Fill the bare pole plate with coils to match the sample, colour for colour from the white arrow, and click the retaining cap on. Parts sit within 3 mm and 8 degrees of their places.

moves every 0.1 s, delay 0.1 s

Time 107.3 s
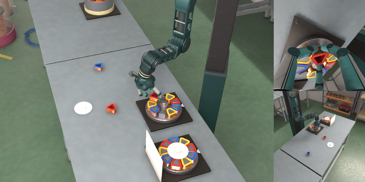C540 R520805592531593520589465527034t500488651i511507654m456525654e556756637

R500515501t500497502i502501498
R501513500t500495503i503502498
R501507499t500494503i505503498
Ri502501498
Rt500500501i498499498
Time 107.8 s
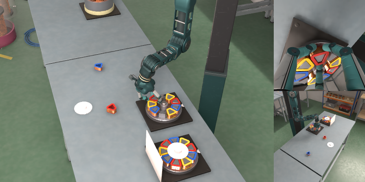C540 R520810592531593521589464527039t500483654i516509652m458524654e557756638

Rt500504499i493496500
hold
hold
R500502500t500504497i496498499
R500504500t500506495i493496498
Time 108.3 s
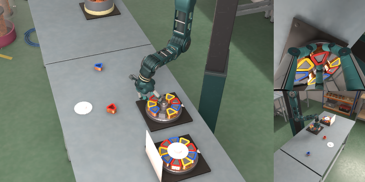C540 R520810592531593521590464527038t500483654i515509654m458524654e557756638

R500504499t500508494i491495496
Rt500510494i489494495
R501501499t500511495i487493494
R501501499t500512496i486492493
hold
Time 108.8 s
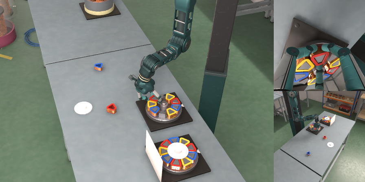C540 R520811593531593520589464527036t500486651i513508653m458524654e557756638

hold
hold
Rt500489500i510506500m501500500
Rt500490497i508505499
Rt500490497i508505499
Rt500487498i509505499m499500500
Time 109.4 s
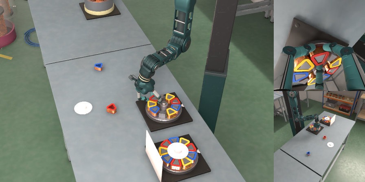C540 R520811592531593520589464527043t500479650i518510652m458524654e557756638

Rt500492502i508505501
Rt500497503i505503502
Ri501501501
Rt500502501
hold
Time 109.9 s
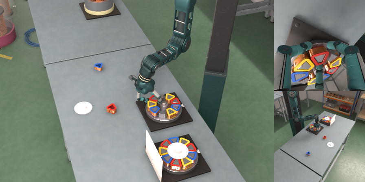C540 R520811592531593520589464527054t500471652i525515653m458524654e557756638

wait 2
Rm497502498
Rm496503496
Rm494503496
Rm494504497
Rm493504499
Rm493504501
Rm496502503
Rm500500503
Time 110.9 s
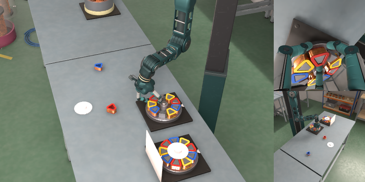C540 R519811593531593520589464527055t500472652i525515653m456525651e557756638

Rm501499503
Rm500500503
Rm498501501
Rm497502499
Rm493504500
Rm490506500
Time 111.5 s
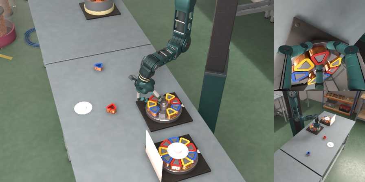C540 R520810592531593520589464527054t500472652i525515653m458524654e557756638

Rm489506501
Rm488507500
Rm488507500
Rm487507500
hold
Rm487508499
hold
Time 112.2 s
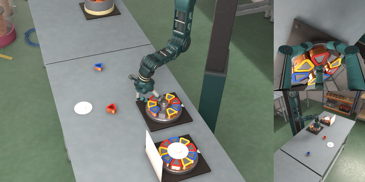C540 R519810593531593520589464527056t500472652i525515653m455526655e557756638

Rm487508498
Rm487507497
hold
Rm487507497
hold
R503499498m487508499
R503497497m488507500
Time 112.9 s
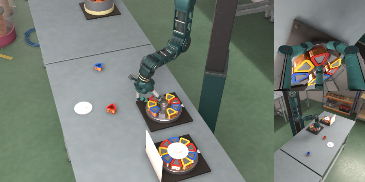C540 R519811593531593520589464527056t500472652i525515653m455526653e557756638

R503495497m491505501
R503494497m493504501
R503493498m493504501
R503492498m493504501
R502491499
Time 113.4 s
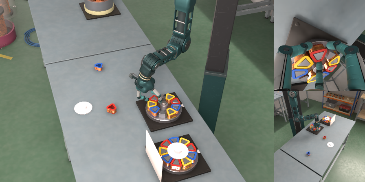C540 R520808592531593520590465527056t500472652i525515653m455526655e557756638

R501491499
Rm496502499
R500498500m502499498
Rm504498498
Rt500499500m504498498
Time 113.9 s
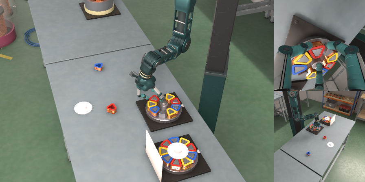C540 R520805592531593520589465527059t500472652i525515653m451528654e557756637

hold
R500499500
R500497500
R500493500
R499490501500501500500
R492493509501508500500
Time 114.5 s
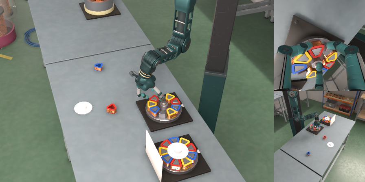C540 R520803592531593520589464527058t500471652i525515653m454527653e556756637

R484497518501517500500
R476499527500525499500
R471499533500529499500
R468499536501532499500
R468500536501533499500
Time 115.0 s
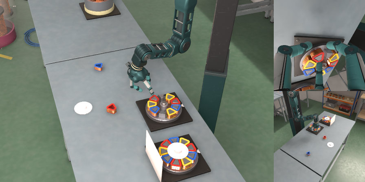C540 R511801603537592509593463496058t500471652i525515653m454527653e556756637

R468501537501533499500
R467501538501534499500
R465501539501536499500
R465502541501537499500
R464504541501537499500
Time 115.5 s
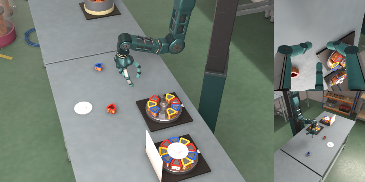C540 R494801622538591484571461442058t500471652i525515653m454527653e547756635

R465504541501537499500
R465504541500537500500
R465505540500537500500
R466506540500537500500
R466506540500537500500
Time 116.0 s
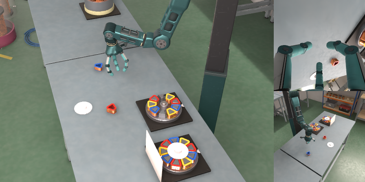C540 R475804644521590462516459410058t500471652i525515653m454527653e531752641

R466507539500536500500
R467507538500535500500
R472506533500531500500
R477505527500525500500
R484504518500518500500
